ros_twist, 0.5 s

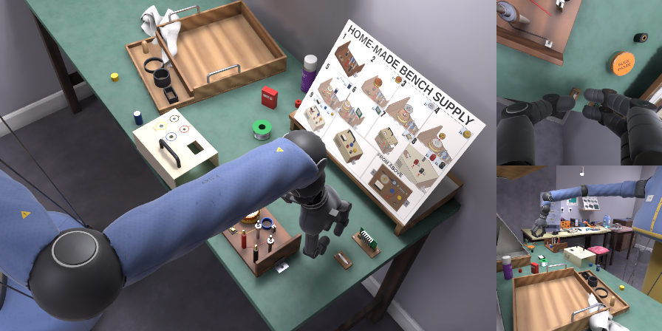R 919 -456 81, 30 -2 -95, 70 69 20, 12, tips 0 -18 158, 15 16 160, -15 16 160. Base. Camera 608 -993 1159, 13 58 -80, 98 -22 0

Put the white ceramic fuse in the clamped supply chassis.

twist: {linear: {x: 0.045, y: -0.037, z: -0.025}, angular: {x: 0.22, y: 0.18, z: -0.46}}
gripper: {position: 0.012}
thumb: {thumb_x: 0.000, thumb_y: 0.000, thumb_z: 0.000}
index: {index_x: 0.000, index_y: 0.000, index_z: 0.000}
middle: {middle_x: 0.000, middle_y: 0.000, middle_z: 0.000}
cmd_vel: {linear: {x: 0.000, y: 0.000}, angular: {z: 0.000}}
